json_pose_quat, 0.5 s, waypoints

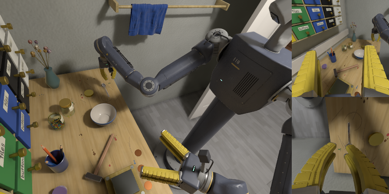R 550 -529 128, -10 2 -99, 98 -17 -11, 24. L 635 106 370, 54 -84 -7, -84 -53 -4, 110. Camera 805 235 824, -42 -54 -73, -87 48 15
{"right": {"position": [0.550, -0.529, 0.128], "rotation": [0.039, -0.763, -0.644, 0.035], "gripper": 0.024}, "left": {"position": [0.635, 0.106, 0.370], "rotation": [0.316, 0.634, -0.365, 0.604], "gripper": 0.110}}

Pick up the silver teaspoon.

{"right": {"position": [0.578, -0.527, 0.032], "rotation": [0.001, -0.704, -0.710, -0.002], "gripper": 0.022}}
